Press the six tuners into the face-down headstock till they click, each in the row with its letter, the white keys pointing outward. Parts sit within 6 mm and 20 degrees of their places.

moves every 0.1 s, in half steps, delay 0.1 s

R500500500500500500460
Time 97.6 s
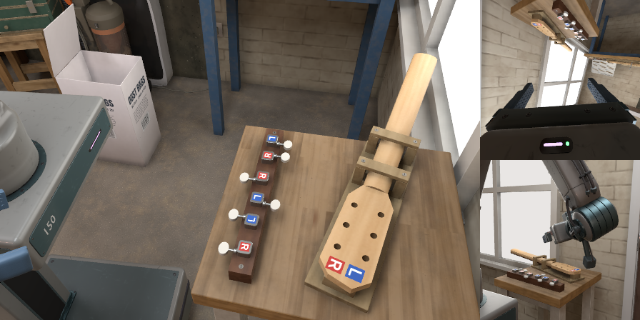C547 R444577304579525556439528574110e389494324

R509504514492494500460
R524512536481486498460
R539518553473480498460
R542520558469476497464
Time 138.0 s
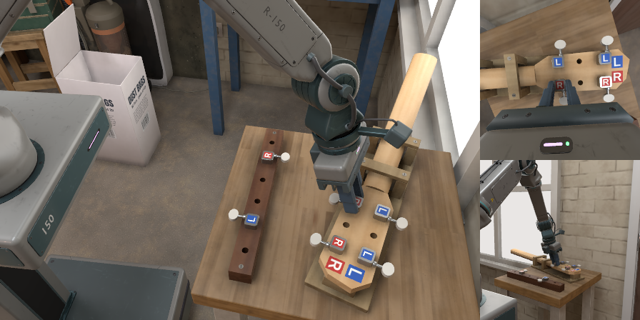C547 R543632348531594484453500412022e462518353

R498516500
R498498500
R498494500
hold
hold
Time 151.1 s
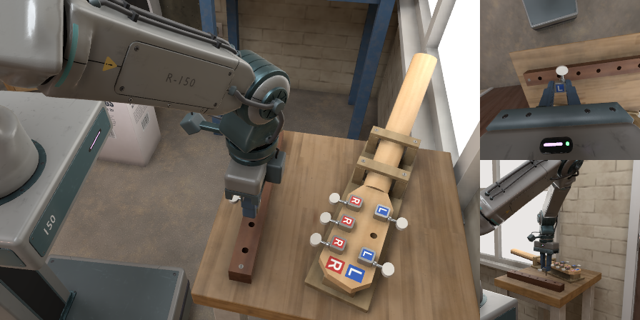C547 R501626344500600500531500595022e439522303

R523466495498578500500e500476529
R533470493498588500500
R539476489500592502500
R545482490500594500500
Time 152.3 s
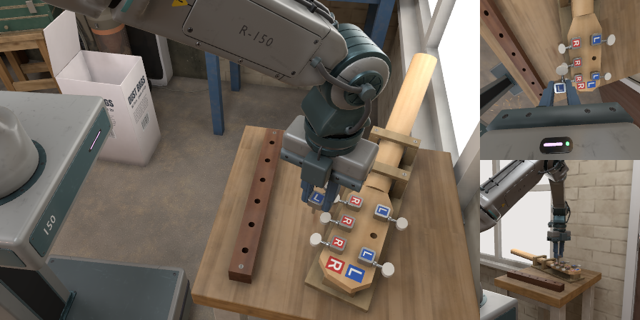C547 R525617338499600500584501446022e450517321

R547500489498594500500
R547500489498594500500
R549502489500594500500
R547504489500592500500
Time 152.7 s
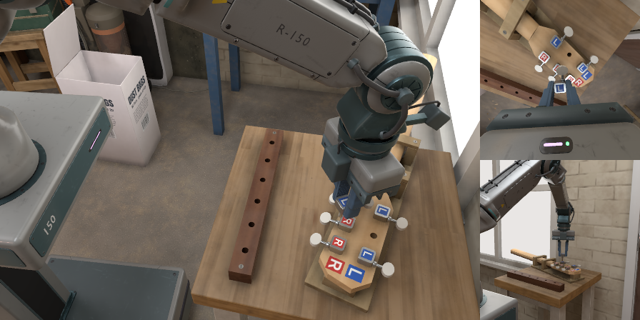C547 R536617336500600500524500403022e456520328

R544506488498588500500e533528517
R541508489498580498500
R533510491498562498500
R525514494500542500500
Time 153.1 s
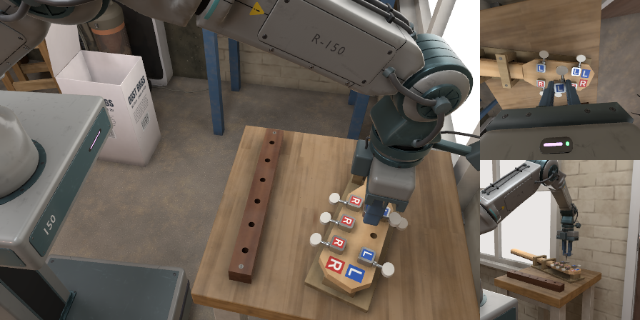C547 R544618334500600500470500405022e463525332

R516518496500520500500
R510520498
hold
R500504500
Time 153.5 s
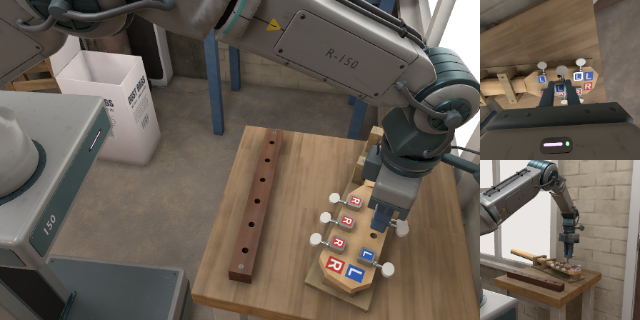C547 R548621333500600500452500412022e467529333

hold
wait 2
R500510500500502498500
R502524500
R500536500500500498500
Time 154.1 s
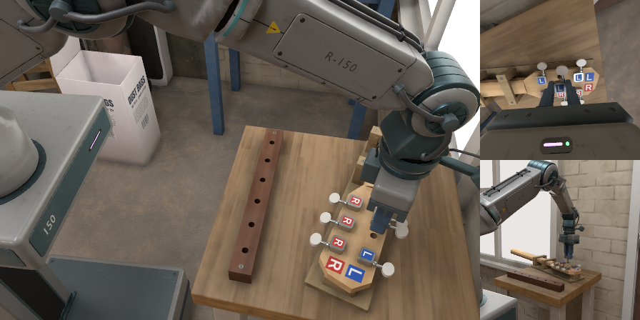C547 R548623333501600500452500412022e467530333

R500540500
R498536500
R500534500
R500530500
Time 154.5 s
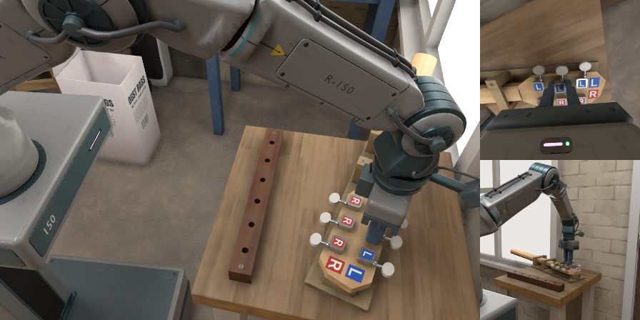C547 R548630333501600500452500412022e469532333

R500530500
R498530500
R498538500
hold
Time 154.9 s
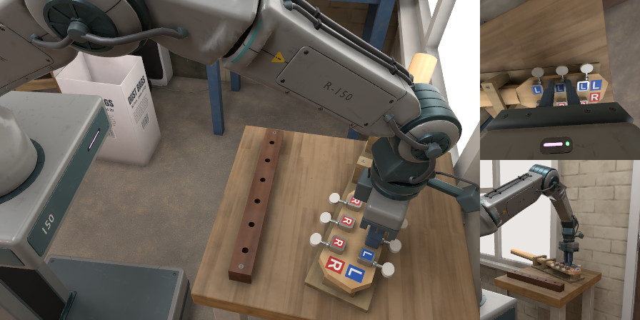C547 R548633333502600499452501412022e470534333

hold
R498516500
R498498500
R498492500
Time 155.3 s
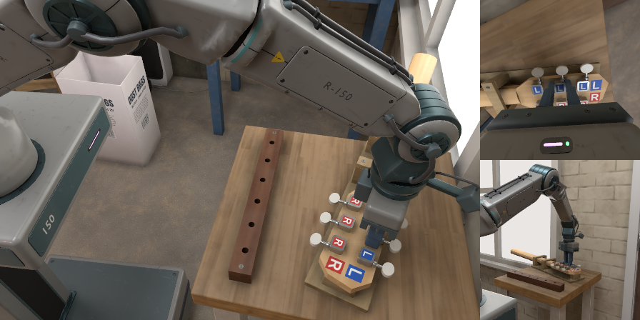C547 R548633333502600499452501412022e470534333

hold
hold
R498494500500500502512
R498496500
R498496500
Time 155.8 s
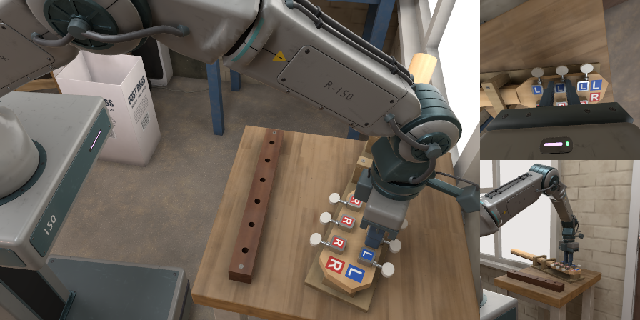C547 R548632333502600499452500412030e469533333

R500498500
R500494500
R500484500
R500460500
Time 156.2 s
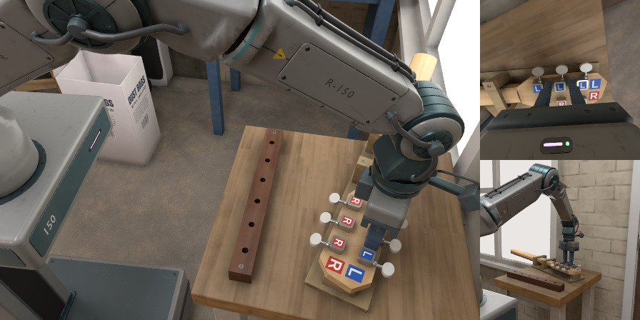C547 R548631333501600500452500412034e469533333

R496436501499500496500
R477418505496500484500
R455410508496500474500e413396505
R433418511495500470500e394390510
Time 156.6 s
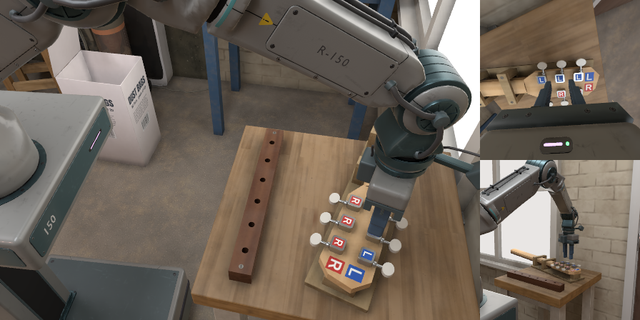C547 R546620333506600499452501412034e464524334

R425436513495500470500
R429454514496500474500
R441464511498500480500
R459478507499500486500
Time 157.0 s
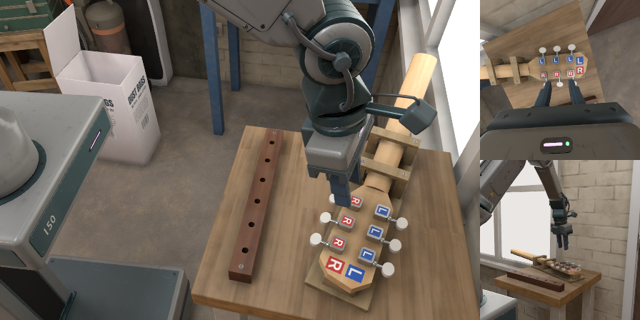C547 R532606336527596495454508412034e442504338

R474486504498500490500
R488494503
hold
hold
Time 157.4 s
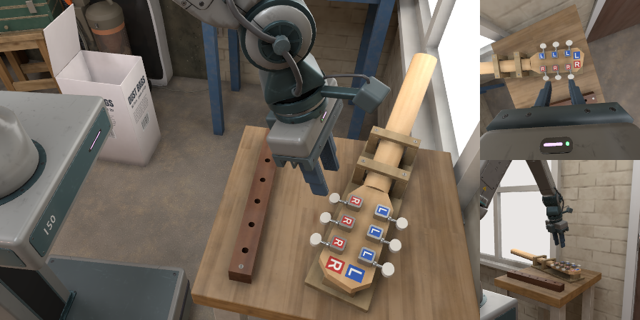C547 R526602337534594494454511412034e434498341

hold
hold
hold
hold
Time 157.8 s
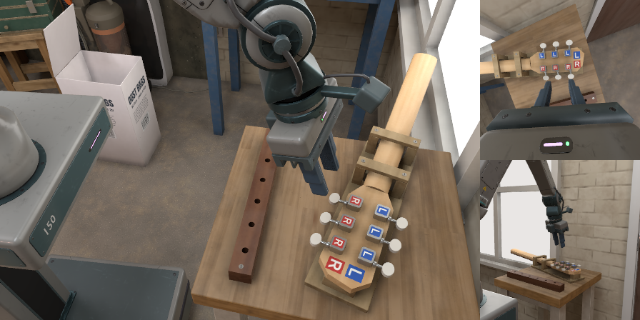C547 R526602337534594494454511412034e434498341

hold
hold
hold
hold
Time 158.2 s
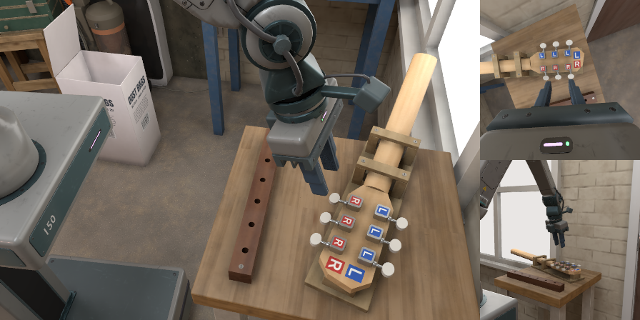C547 R526603337534594494454511412034e434498341

hold
hold
hold
hold
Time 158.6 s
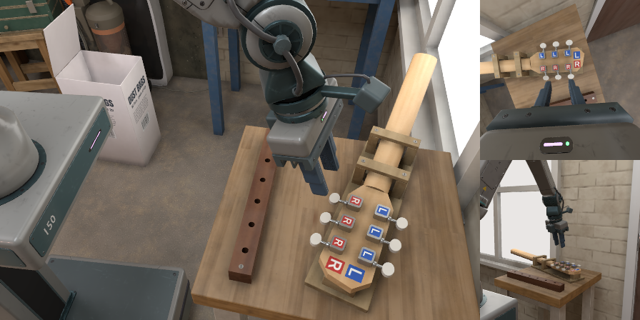C547 R526603337534594494454511412034e434498341

done
